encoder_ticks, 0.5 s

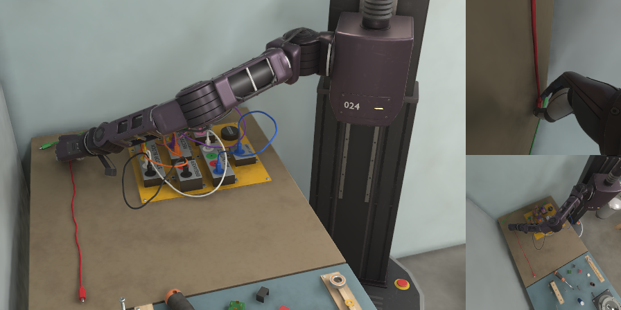R joints 86 30 122 72 -51 3 -107, 248 -727 7, -66 -44 -62, 52 -85 5, 9, tips 12 24 104, 13 55 105, 6 36 62, -8 34 55, -18 33 49. Torso joints 574. Base. Camera 1360 4 829, -81 -21 -55, -25 97 -1
3031,2394,3436,2865,1469,2084,828,9,12,24,104,13,55,105,6,36,62,-8,34,55,-18,33,49,574,0,0,2048

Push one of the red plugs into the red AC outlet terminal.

3026,2398,3444,2856,1469,2089,828,3,13,28,104,13,50,105,6,36,61,-8,34,55,-18,33,49,574,0,0,2048
